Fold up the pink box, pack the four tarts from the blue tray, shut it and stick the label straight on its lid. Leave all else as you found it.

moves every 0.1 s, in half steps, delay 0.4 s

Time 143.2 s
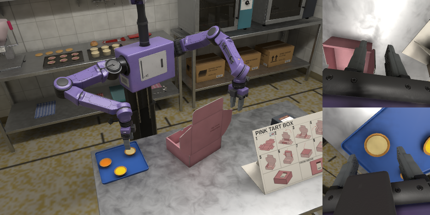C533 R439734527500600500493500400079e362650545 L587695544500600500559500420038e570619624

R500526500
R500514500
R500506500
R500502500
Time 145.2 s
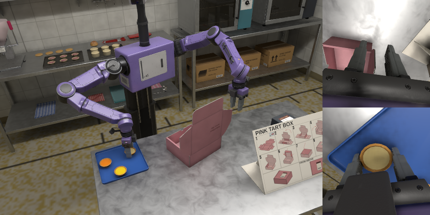C533 R438750527500600500494500400060e365655542 L587695544500600500559500420038e570619624

R511390499500536500500
R531394496500540500500
R556410493500542500500
R585440488503542501500
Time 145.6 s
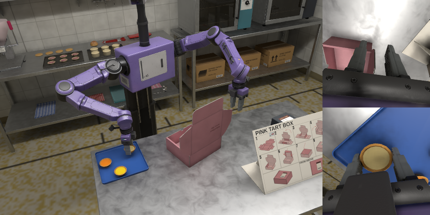C533 R438743527500600500489500401060e363652544 L587695544500600500559500420038e570619624

R608466484503542501500
R623486484503542501500e602568421
R629496483500540500500e616568427
R632500484499538498500
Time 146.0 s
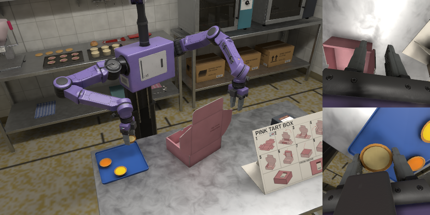C533 R442725526500600499467499405060e363649545 L587695544500600500559500420038e570619624

R630500485497538499500
R631500487497538499500
R631502491499536498500e628526466
R630502503499534498500e628522477
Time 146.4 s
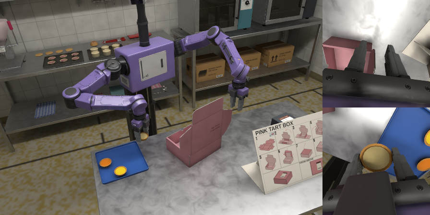C533 R461721524499600501445500416060e378660532 L587695544500600500559500420038e570619624

R627504515499528498500e622518486
R623502535499518498500e622514495
R617504551e616508502
R611504567e613508510
